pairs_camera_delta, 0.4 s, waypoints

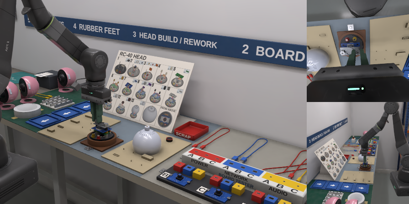R -210 62 1358, -2 95 32, -80 -21 57, 14. Base. Camera 596, 1 -95 -33

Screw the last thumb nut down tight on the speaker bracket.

position x=+0 y=+0 z=+0 rotation rx=+0.0 ry=-0.1 rz=-0.2 grip=+15 | base forward=+0 left=+1 turn_left=+0.0
